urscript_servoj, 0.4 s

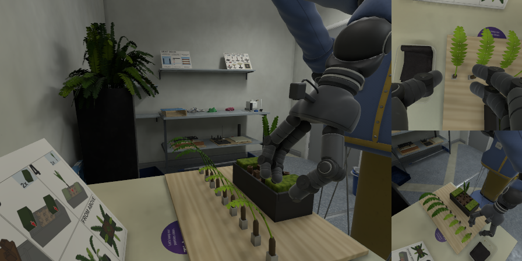R joints 124 -13 -120 96 -62 5 -72, 746 260 976, 45 -7 -89, -3 -100 7, 44, tips 0 -34 176, 15 33 179, -15 33 178. Torso joints 628. Base. Camera 992 533 1132, -27 -94 -19, -96 28 -2
servoj([2.1668, -0.2294, -2.0953, 1.6734, -1.0808, 0.0867, -1.2580])
rq_move(181)
set_thumb([0.000, -0.034, 0.176])
set_index([0.015, 0.033, 0.179])
set_middle([-0.015, 0.033, 0.178])
set_torso([0.628])
set_base([0.000, 0.000, 0.0000])

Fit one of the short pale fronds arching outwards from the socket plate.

servoj([2.0788, -0.2260, -2.0902, 1.6530, -1.1065, -0.0060, -1.2803])
rq_move(180)
set_middle([-0.015, 0.033, 0.179])
set_base([0.000, 0.000, 0.0002])
